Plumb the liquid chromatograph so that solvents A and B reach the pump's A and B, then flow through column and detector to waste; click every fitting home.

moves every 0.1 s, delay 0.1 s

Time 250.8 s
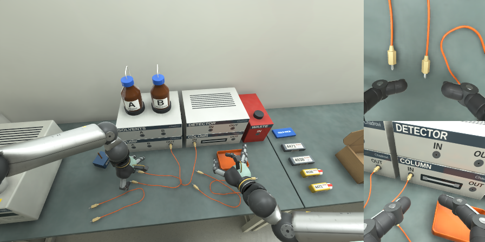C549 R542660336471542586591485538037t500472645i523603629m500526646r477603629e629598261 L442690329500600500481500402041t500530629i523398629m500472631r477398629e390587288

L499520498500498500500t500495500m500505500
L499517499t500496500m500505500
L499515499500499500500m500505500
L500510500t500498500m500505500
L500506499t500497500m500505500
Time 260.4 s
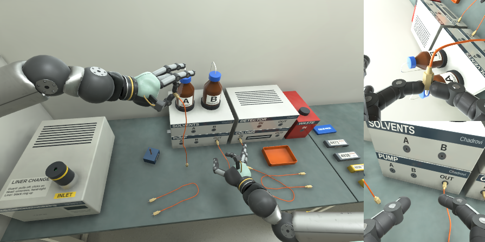C549 R542660336471542586591485538037t500472645i523603629m500526646r477603629e629597261 L494587352571548551460587472005t500515629i523422645m500493630r477422645e376559283

R492497496499499502500 L499539491501500498500
R483495492497497504500 L498544489502500497500
R470491486495495508500 L496551487503500495500
R458488482494493511500 L496553486504500495500
R451487479493491513500 L495556485504500495500e498534480
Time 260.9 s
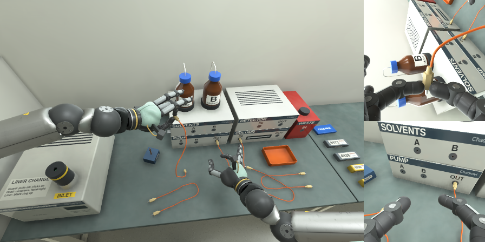C549 R534658333465543583590493542037t500472645i523603629m500526646r477603629e629598262 L494610348574543552465590475005t500515629i523422645m500493630r477422645e373573276

R448487478493491514500 L496556485504500494500e501531482
R449489480493491513500 L497556485504500494500
R453491485494492512500e485511514 L497554485504500495500
R461496494495494509500e484511516 L497553485503500495500
R469502503497496505500e483511515 L497550486503500496500
